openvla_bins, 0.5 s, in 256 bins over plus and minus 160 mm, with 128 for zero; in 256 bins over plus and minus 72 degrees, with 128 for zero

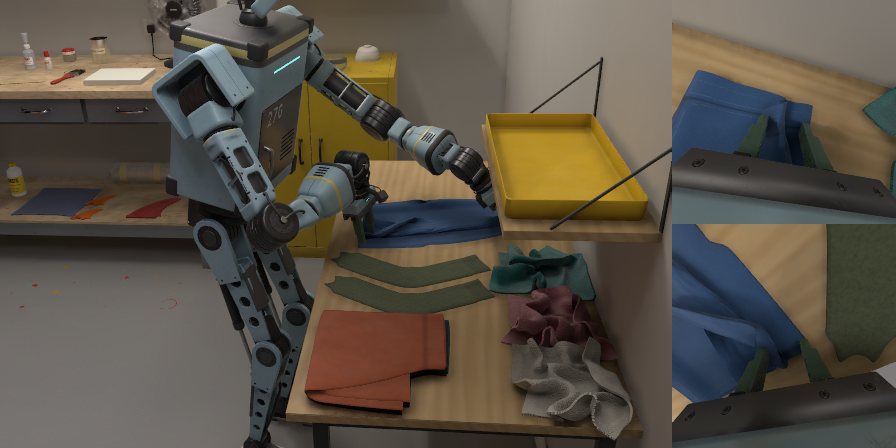R 81 26 1924, 20 85 49, -48 52 -71, 44. L 494 -23 1997, 69 66 29, -6 46 -89, 44. Base. Camera 1717, -4 -89 -45

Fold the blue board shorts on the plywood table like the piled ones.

120 139 107 119 116 124 112 124 136 108 116 134 137 111 128 128 128
